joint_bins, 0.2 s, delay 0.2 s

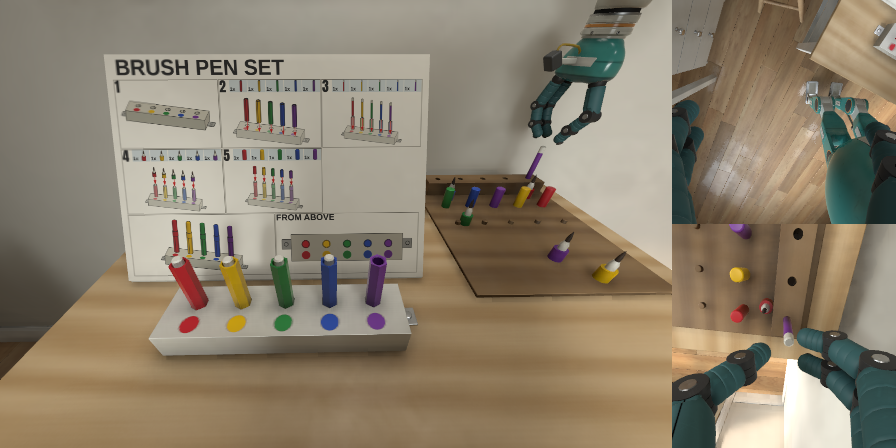R joints 69 80 -74 51 104 -79 -2, 464 -621 136, 1 1 -100, 97 -23 1, 21, tips 0 -19 145, 12 18 146, -12 18 146. L joints 5 129 23 107 -47 93 -60, 313 357 418, 0 -1 -100, 1 -100 1, 126, tips 0 75 145, 12 -74 147, -12 -74 147. Torso joints 487. Base. Head -24 37. Camera 188 -36 279, 73 -33 -60, -41 -91 0

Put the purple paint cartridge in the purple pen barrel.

128 128 128 127 128 128 128 41 128 128 128 128 128 128 128 128 128 128 128 128 128 128 128 128 255 128 128 128 128 128 128 128 128 128 128 128 128 128 128 128
